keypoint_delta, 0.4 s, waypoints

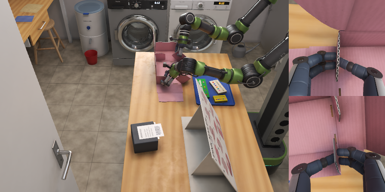R 211 974 1392, -19 98 1, 2 -1 100, 0, tips 0 -7 128, 12 7 129, -12 9 131. L 103 1004 1166, -58 81 5, 9 0 100, 0, tips 0 7 128, 12 -8 130, -12 -7 130. Base. Camera 1025, 0 69 72, 100 0 0

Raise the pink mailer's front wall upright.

R451513498554504499553504499t500511493i500491495m500488492 L499505500503502500503502500t500495498i500507498m500511492
